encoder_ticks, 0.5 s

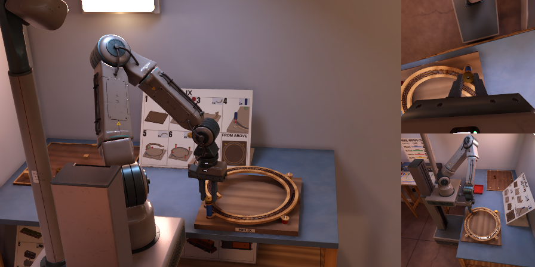R joints -28 43 -72 141 65 46 94, 323 -169 95, 0 0 -100, 15 99 0, 24. Torso joints 592. Base. Camera -1141 -486 1039, 88 20 -44, 20 -98 -5
1731,2537,1226,3653,2787,2569,3114,24,592,0,0,2048

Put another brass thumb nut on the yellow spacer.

1731,2539,1226,3650,2780,2574,3120,36,592,0,0,2048
